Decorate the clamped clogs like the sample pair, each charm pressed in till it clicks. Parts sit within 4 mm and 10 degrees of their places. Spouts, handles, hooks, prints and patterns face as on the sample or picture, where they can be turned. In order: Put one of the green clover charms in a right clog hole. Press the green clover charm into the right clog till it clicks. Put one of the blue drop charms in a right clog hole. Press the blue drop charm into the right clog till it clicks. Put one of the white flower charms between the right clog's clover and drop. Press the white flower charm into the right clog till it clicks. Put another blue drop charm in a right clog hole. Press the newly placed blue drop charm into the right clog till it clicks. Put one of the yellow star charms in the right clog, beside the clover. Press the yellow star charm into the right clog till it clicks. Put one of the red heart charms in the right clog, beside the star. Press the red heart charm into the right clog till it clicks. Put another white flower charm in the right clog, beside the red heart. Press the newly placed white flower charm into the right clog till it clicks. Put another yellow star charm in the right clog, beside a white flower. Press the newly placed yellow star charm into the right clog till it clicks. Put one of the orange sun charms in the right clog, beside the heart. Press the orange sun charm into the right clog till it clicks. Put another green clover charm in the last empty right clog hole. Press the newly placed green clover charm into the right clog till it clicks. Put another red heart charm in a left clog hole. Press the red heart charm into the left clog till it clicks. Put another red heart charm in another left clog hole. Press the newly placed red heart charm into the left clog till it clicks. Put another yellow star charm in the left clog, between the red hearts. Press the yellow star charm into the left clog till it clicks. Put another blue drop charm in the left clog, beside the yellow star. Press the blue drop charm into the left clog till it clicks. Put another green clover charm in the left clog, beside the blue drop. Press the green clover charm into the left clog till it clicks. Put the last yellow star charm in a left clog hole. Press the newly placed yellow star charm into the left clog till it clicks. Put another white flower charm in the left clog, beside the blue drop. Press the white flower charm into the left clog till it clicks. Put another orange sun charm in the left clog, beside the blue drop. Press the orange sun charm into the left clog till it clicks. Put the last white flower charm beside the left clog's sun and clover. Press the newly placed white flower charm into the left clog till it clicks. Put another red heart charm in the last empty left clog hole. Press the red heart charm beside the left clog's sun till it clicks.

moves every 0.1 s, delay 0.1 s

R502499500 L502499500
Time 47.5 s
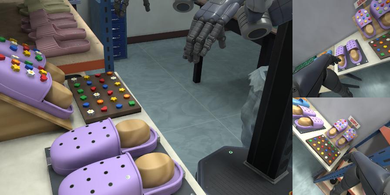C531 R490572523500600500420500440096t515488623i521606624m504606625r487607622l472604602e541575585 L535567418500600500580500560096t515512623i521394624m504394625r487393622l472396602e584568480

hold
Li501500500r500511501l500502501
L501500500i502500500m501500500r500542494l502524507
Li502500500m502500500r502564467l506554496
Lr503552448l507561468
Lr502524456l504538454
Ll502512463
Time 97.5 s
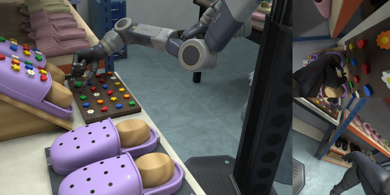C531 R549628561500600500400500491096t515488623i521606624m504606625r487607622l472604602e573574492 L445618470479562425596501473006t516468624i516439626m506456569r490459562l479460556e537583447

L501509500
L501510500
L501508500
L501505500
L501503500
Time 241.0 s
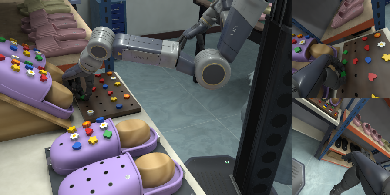C531 R549628561500600500400500491096t515488623i521606624m504606625r487607622l472604602e573574492 L449623459500600500581500441013t515468624i523440625m506440625r490460563l479461557e544587433

L500491500l500500498
L501486500t500493498r500500497l500500498
L505476500500498498500l500500498
L509468497501497497500r500499497l500499498
L515470482501496496500l500499498
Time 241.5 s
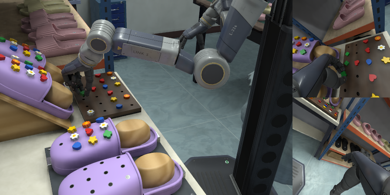C531 R549628561500600500400500491096t515488623i521606624m504606625r487607622l472604602e573574492 L450617458501600500581499442013t515468624i523440625m506440625r490460559l479460554e543587433

L519476465501495496500t500492497i500504499m500504498
L514482454502495496500r499499499l500499499
L507487449502496496500t500491497i499505499m500505498r499499499l500499499
L503489447501496496500
L501489447501496496500t501491498r500499499
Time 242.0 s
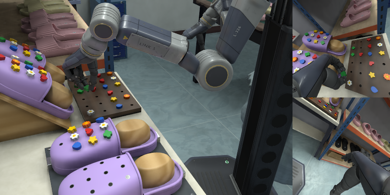C531 R550628561500600500400500491096t515488623i521606624m504606625r487607622l472604602e573574492 L457605440508600504586495449013t515468624i524440625m507440625r490458557l478459552e542586429

L498489448501496496500
L497489448500496496500
L495490448500496496500
L493492448501495496500
L488495449501495496500
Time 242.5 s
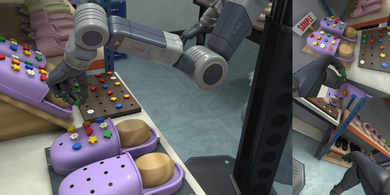C531 R549628561500600500400500491096t515488623i521606624m504606625r487607622l472604602e573574492 L455599410515599506589489456013t515468624i523440625m507440625r490458556l478458551e534578418

L484499452500496496500
L484509462499496496500
L487518474499496497500
L494519488500497498500
L500514498500497499500
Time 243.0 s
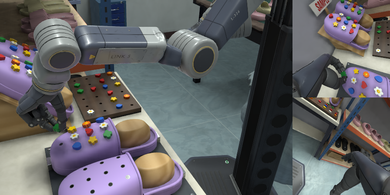C531 R549628561500600500400500491096t515488623i521606624m504606625r487607622l472604602e573574492 L448603387522597509591482463013t515468624i523440625m507440625r490458556l478458551e524564406

L502507502
L502502502499500500500
hold
hold
hold
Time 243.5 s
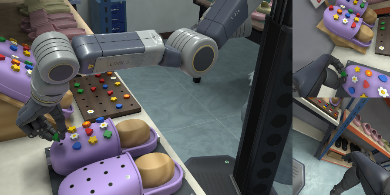C531 R550628561500600500400500491096t515488623i521606624m504606625r487607622l472604602e573574492 L448607386524597509592481465013t515468624i523440625m507440625r490458556l478458551e525564406

hold
L501498502
hold
L501499502
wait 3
L502502501t500492498i500503499m499503499
L503506501t500493498r500499500
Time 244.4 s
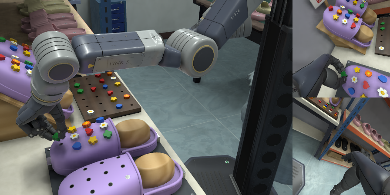C531 R549628561500600500400500491096t515488623i521606624m504606625r487607622l472604602e573574492 L448607387523597509592481465013t515468624i523440625m507440625r490458556l478458551e525565407

L503506501t500494498
L502505501m500503499r500500501l501500501
L502504501t500495499i499502500
L502503502t500496500m500502500
L501502501t500499500i500501500m500501500l499500500
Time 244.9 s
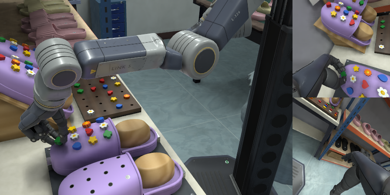C531 R549628561500600500400500491096t515488623i521606624m504606625r487607622l472604602e573574492 L449610387524597509592481465014t515469624i524440626m506440625r490457557l479458552e526566407

L501501501t500501500i500500499m500499500r500500499l499500499
Lt500502499i500498499m500498499l500500499
L501498501t500503500i500496500m500496500
Lt500502500m500497500
Li500496500m500497500r500501502l500500501
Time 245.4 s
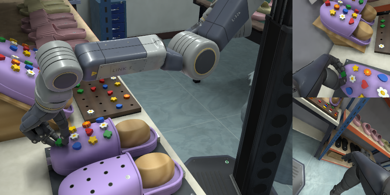C531 R549628561500600500400500491096t515488623i521606624m504606625r487607622l472604602e573574492 L449611387524597509592481465018t515471624i524438625m506438625r490458556l478458551e526566407

Lm500498500r500503503l501503503
Li500498500m500498500r500501506l501502505
L500498501r500501504l500501503
L498492501501500502500r500500503l500500502
L495487501502499504500t500504500i500496500m500496500r500500502l500500502
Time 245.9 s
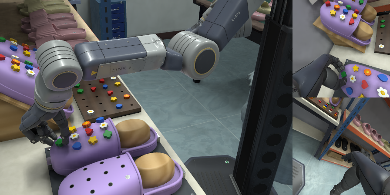C531 R549628561500600500400500491096t515488623i521606624m504606625r487607622l472604602e573574492 L449610387523597509592481465023t515472624i524434625m506434625r490459562l479461555e526566407

L489490503502499505500r500500502
L485498506501499505500i500497500r500500502
L491506506r500500502l500500502
L500512504r500500502
L506520503
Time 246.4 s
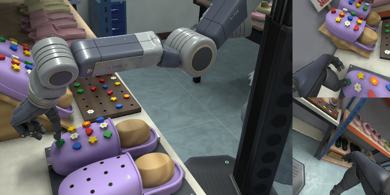C531 R549628561500600500400500491096t515488623i521606624m504606625r487607622l472604602e573574492 L443609389516598512593489466030t514476624i524430625m506430625r490460565l478461558e524565408

L509526504l501500501
L509527504t500500501
L507527504
Lt501503502
hold
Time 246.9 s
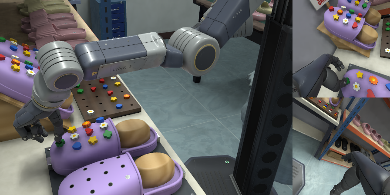C531 R550628561499600500400499491096t515488623i521606624m504606625r487607622l472604602e573574492 L444610388515598511594489466029t515474623i524430625m506430625r490460566l479461559e524565408

L506524505t500503502
L502506503t500504503
L498486502502501500500t500502502i500503500m500503500
L502474507501505503500t501502501i500501500m500501500
L511470517501510505500t501493498i500505499m500505499r500500499l500500499
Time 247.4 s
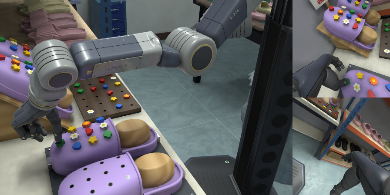C531 R549628561500600500400500491096t515488623i521606624m504606625r487607622l472604602e573574492 L442607389517598512593488464030t515477625i524432625m506432625r490460566l479461559e524565408

L521482533501513505500t500497499i500501500m500501500r499500500l500500501
L524492545500513504500
L522499551500513503500r500500501l500500501
L518502552500513503500
L515504553500513502500
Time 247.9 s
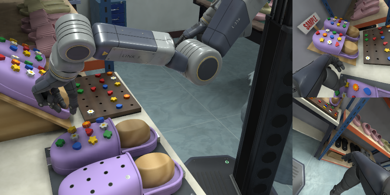C531 R550628561500600500400500491096t515488623i521606624m504606625r487607622l472604602e573574492 L452600407512599509584495445025t515473624i524433625m506433625r490460566l479461560e531575415

L515505553501512502500
L514506554501512503500
L513506553500513503500
L511506553500513503500
L510506553500513502500
